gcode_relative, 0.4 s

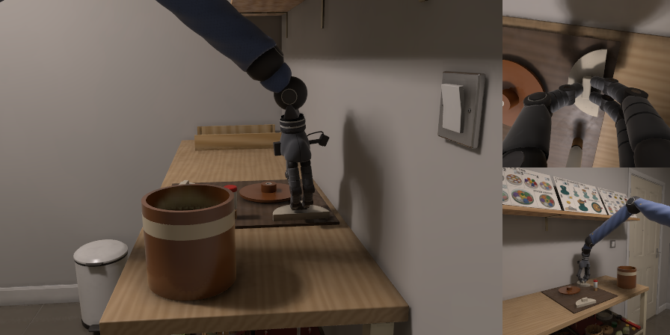R 795 -805 53, 13 0 -99, -62 -78 -8, 10, tips 0 -17 176, 15 16 177, -15 16 177. Base. Camera -43 -1453 400, 70 67 -24, 69 -72 -2

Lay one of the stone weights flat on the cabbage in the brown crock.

G91 G1 X-5.8 Y4.9 Z13.2 A0.0 B0.0 C0.0 S0.0
M100 (index) 0.0 -1.1 -0.6
